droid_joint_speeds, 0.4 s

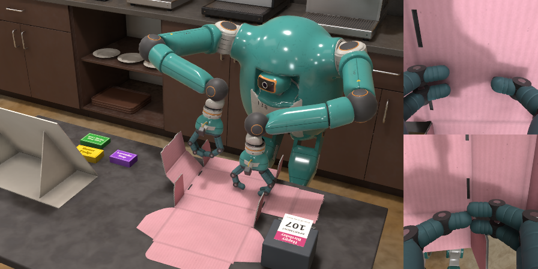R joints 109 55 -85 110 -98 83 -17, 490 -117 57, 14 -11 -98, 12 -98 12, 0, tips 0 -8 127, 12 4 128, -12 6 129. L joints 103 44 -82 90 -94 78 -18, 526 71 3, 1 0 -100, 6 -100 0, 44, tips 0 31 130, 12 -31 130, -12 -30 130. Torso joints 401. Base. Camera 1756 504 910, -79 -39 -48, -45 89 1

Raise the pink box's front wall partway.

[0.00, 0.01, 0.00, 0.02, -0.02, -0.01, 0.00, 0.77, 0.000, -0.014, 0.004, 0.000, 0.023, 0.003, 0.000, 0.022, -0.002, 0.00, 0.00, 0.00, 0.00, 0.00, 0.00, 0.00, 0.62, 0.000, 0.004, 0.000, 0.000, 0.000, 0.000, 0.000, 0.000, 0.000, 0.000, 0.000, 0.000, 0.000]
